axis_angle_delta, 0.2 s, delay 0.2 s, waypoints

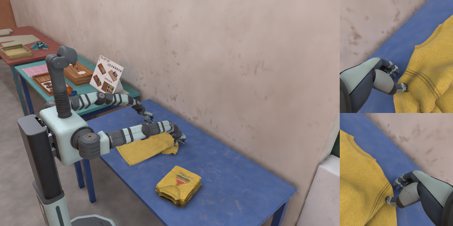R 713 -114 22, -5 19 -98, 100 6 -4, 30, tips 13 18 105, 17 61 105, 3 61 106, -10 61 102. L 711 201 21, -7 -19 -98, -100 5 6, 30, tips 13 -18 104, 18 -61 106, 3 -61 105, -10 -61 102. Base. Camera -313 -1222 1151, 56 65 -51, 76 -64 2

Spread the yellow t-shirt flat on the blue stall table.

right position: -0.1 -0.4 3.7; rotation: 0.16 -0.62 -0.77 0.1; gripper: 3.1; thumb: 0.0 0.0 0.0; index: 0.0 0.0 0.0; middle: 0.0 0.0 0.0; ring: 0.0 0.0 0.0
left position: 0.0 0.4 3.7; rotation: 0.06 -0.46 0.89 0.1; gripper: 3.0; thumb: 0.0 0.0 0.0; index: 0.0 0.0 0.0; middle: 0.0 0.0 0.0; ring: -0.1 0.1 0.0
base: 0.1 0.0 0.0
